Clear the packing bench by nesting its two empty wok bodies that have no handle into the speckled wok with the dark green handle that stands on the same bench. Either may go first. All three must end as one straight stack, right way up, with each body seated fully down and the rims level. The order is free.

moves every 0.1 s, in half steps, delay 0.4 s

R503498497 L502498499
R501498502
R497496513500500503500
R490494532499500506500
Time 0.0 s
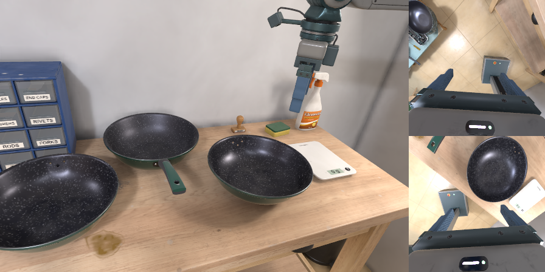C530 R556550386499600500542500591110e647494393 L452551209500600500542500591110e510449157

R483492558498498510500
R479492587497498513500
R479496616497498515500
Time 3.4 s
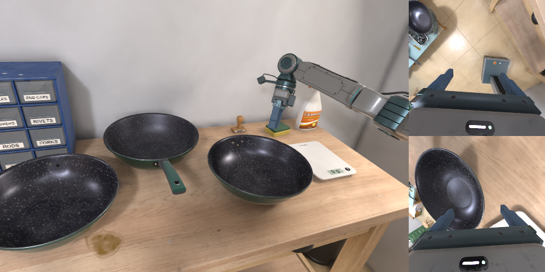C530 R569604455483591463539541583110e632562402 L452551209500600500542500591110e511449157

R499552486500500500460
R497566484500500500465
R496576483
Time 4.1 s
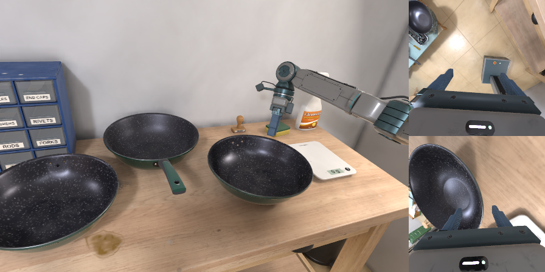C530 R568612453483591463539541583067e632565401 L452551209500600500542500591110e511449157

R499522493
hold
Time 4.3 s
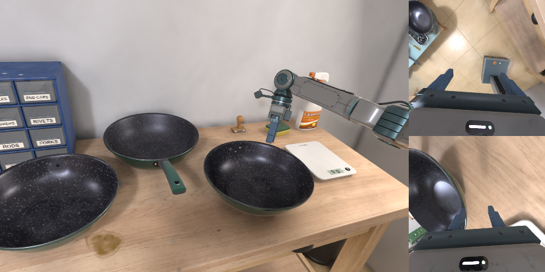C530 R568618452483591463539541583052e632568400 L452551209500600500542500591110e511449157

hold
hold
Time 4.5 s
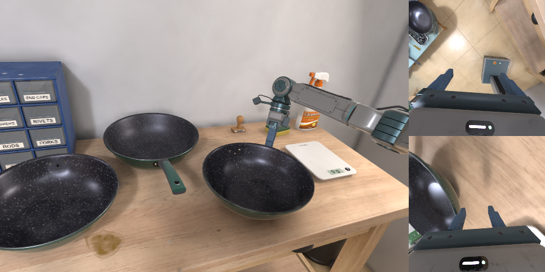C530 R567624451483591463539541583052e632571399 L452551209500600500542500591110e510449157

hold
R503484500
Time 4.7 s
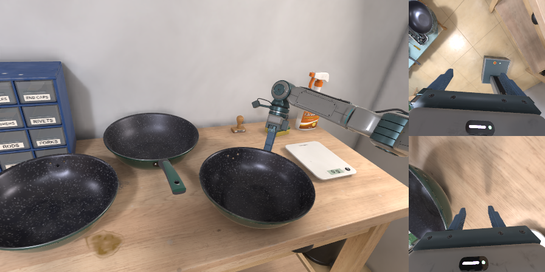C530 R567626451483591463539541583052e631572399 L452551209500600500542500591110e510449157

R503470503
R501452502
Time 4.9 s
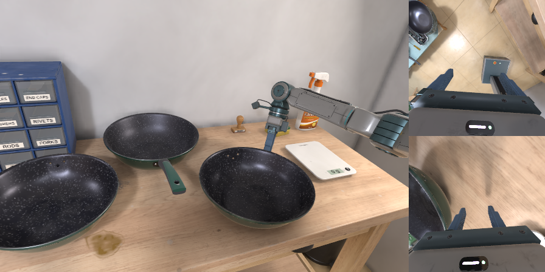C530 R567627451483591463539541583052e631573399 L452551209500600500542500591110e511449157

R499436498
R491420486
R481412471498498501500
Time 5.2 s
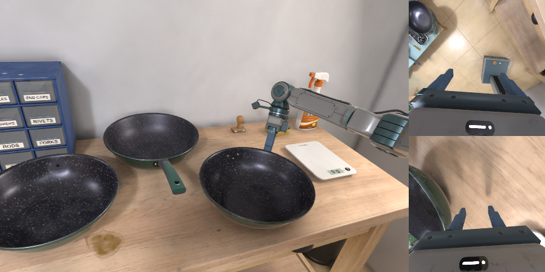C530 R567627451483591463539541583052e631573399 L452551209500600500542500591110e510449157

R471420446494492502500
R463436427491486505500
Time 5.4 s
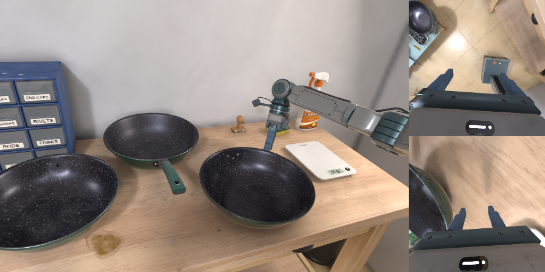C530 R567624451483591463539541583052e632571399 L452551209500600500542500591110e510449157

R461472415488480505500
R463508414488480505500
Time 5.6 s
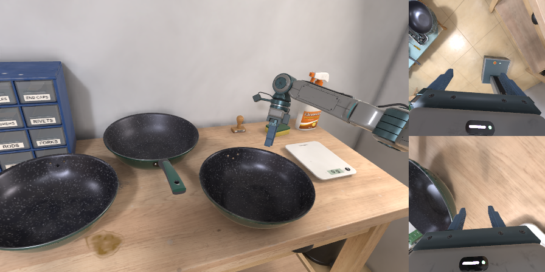C530 R567618451483591463539541583052e633568400 L452551209500600500542500591110e510449157

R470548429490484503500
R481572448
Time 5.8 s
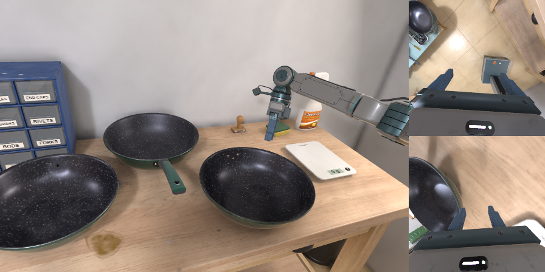C530 R565611448483591462538541583052e634564401 L452551209500600500542500591110e511449157

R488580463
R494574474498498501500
